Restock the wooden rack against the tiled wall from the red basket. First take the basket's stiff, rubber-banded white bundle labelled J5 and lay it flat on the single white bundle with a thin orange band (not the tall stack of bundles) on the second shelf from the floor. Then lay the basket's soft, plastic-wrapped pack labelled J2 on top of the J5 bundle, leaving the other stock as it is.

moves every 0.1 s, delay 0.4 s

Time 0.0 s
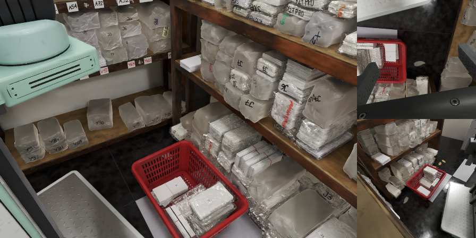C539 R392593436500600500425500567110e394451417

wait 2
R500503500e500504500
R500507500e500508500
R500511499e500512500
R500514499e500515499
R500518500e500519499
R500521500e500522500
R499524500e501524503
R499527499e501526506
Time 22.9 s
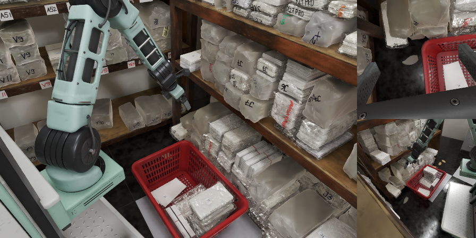C539 R503656473531587539562513422110e448534416

R519532458505503499500
R518531459505504498500
R519531457504504496500
R519530457503504494500
R519529456503504493500
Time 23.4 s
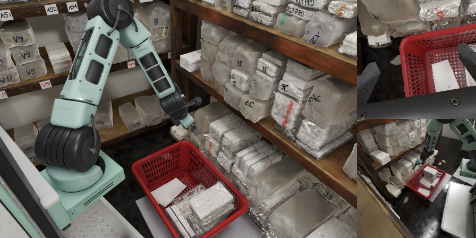C539 R512673452529585545559521422110e452548431

R519529457502503492500
R519529455501503491500
R519527456500504490500
R519526455500504488500
R518525455499503488500
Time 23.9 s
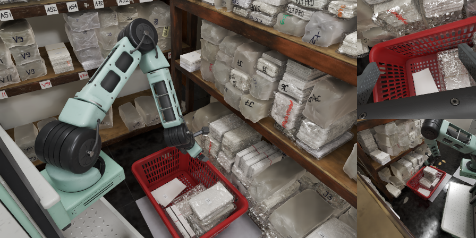C539 R522689430540578548555521419110e468570440

R516523458497502488500
R515521462497502489500e522547487
R511515471497501491500
R507509480498501494500
R503504491
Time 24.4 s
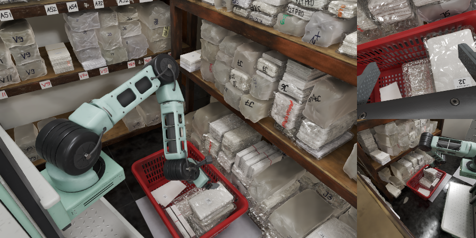C539 R532703407556570544554510416110e484598440

hold
hold
hold
hold
hold
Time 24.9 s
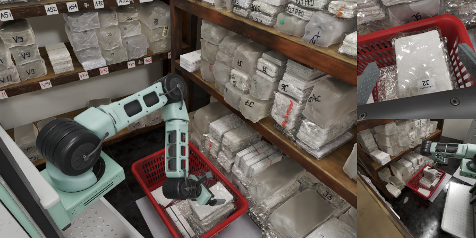C539 R536709396564564541553501415110e491615435

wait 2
R499505501500500499500
R499512501
R499518501
R499521500500501500500
R499521500e502516496
R499519499e503513496
R500516500
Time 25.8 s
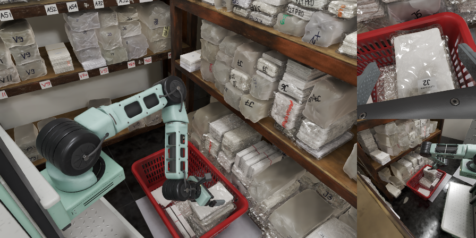C539 R536713397565564541553500415110e491617435

R500514499
R500508500
hold
hold
hold
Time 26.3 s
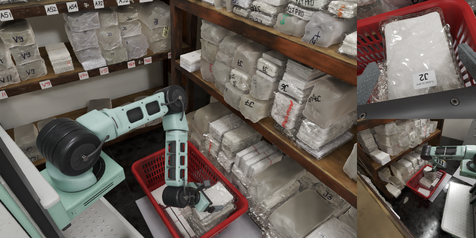C539 R536723397565564541553500415110e492625433

R499499500500500500497
hold
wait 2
R500499500500500500497
hold
R500499500500500500497
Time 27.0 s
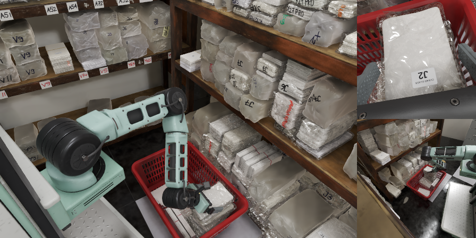C539 R536724397565564540552500415107e491627433

hold
R499499499500500500497
hold
hold
R500500500
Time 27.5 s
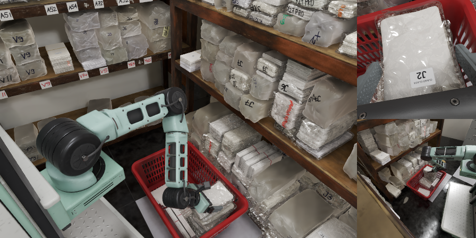C539 R536724397565564540553500415102e491626433

R500497500
R500491500
R500482500
R500473500
R500471500
R500476500e501480501
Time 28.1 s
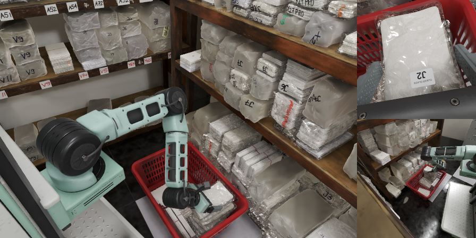C539 R536724397565564540553500415101e491626433

R499485500e501486501
hold
hold
hold
hold
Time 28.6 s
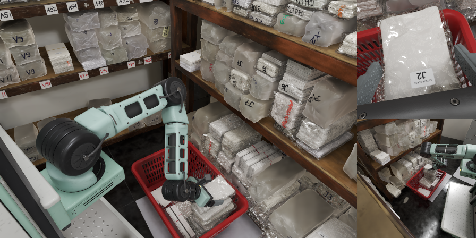C539 R536713397565564540552500415101e491618435

R498494505
R495489511
R489480521
R485473528
R482466536500499500500
R481464538e463450517
R481462539e460445513
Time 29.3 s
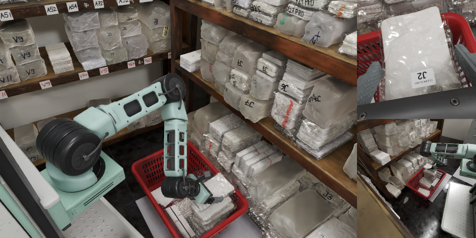C539 R535710399565564541553500415101e489614437

R481462539e457445508
R480463540500499500500e454447504
R479463540e452447499
R480462540e452448492
R480462539500499500500e453450486
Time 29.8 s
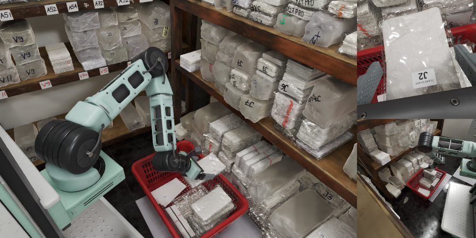C539 R526694416565564541553500415101e472592445

R481462539e454453482
R480463540e456456479
R480463540501499499500e459461476
R480463540
R480463539
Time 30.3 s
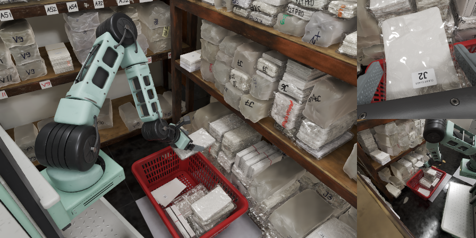C539 R516676436564565541554500416101e448565444

R480462540
R481462539500499500500
R481462539
R480463539
R479463540
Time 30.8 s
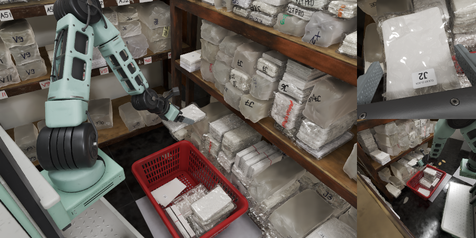C539 R506657457564564543555500417101e427545432

R480463539
R481462540500499500500
R481463539
R482463539501499499500
R486466537501499499500
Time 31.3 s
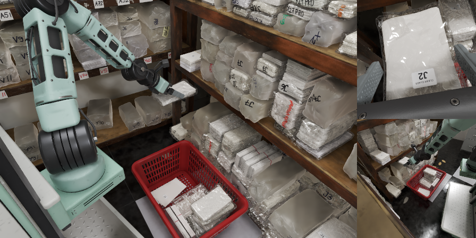C539 R496638477563564543556500417101e409538422

R493469533
R502478525
R508487515
R507495506
hold
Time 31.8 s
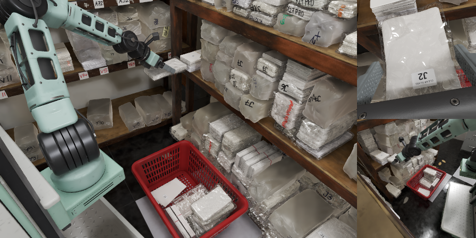C539 R487620497563564544557500418101e397541419

hold
hold
hold
hold
R500499498
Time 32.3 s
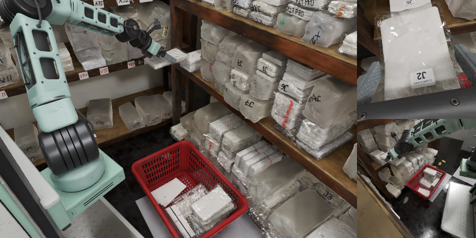C539 R489614505563564544557500418101e400542421

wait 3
R505499503
R512499508
R523499515499500501500
R531499521
R536498525
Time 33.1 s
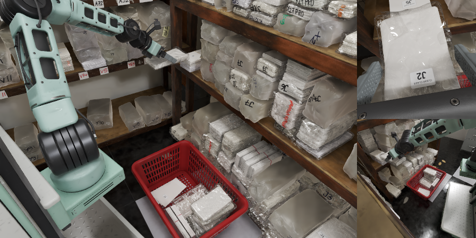C539 R489614504563564544557500418101e400541421

R536499526
R534499524
R533499522500500500500
R531499522
R531499522e530518516
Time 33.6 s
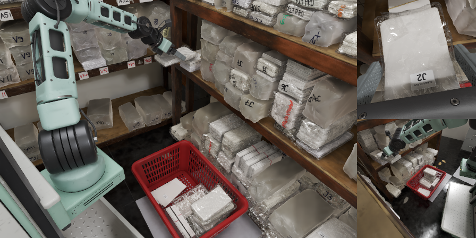C539 R501615513562565543557500418101e412544429

R529499521e528519515
R526499518e526518513
R519502513e519514509
R510505507e511510506
R504507503e505507504
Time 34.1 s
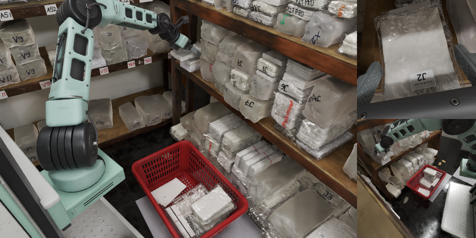C539 R518615525562566543557500418101e428552438

R502507502e502505503
R500505501e501503502
Re500502501
hold
hold
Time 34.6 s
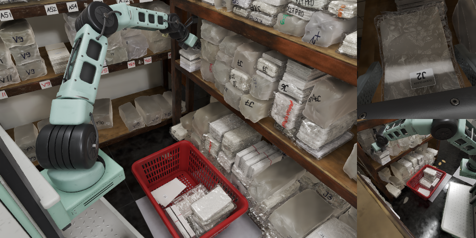C539 R527617531562566543557500418101e437559442

R499503499499500501509
hold
hold
hold
hold
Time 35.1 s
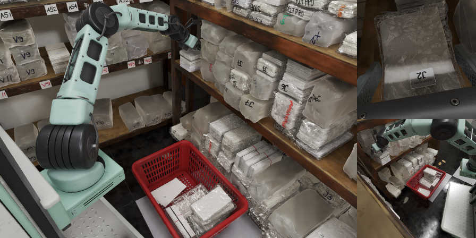C539 R527618531562565544557501418101e437559442

hold
R499498499
R494498495
R487497490
R476496484
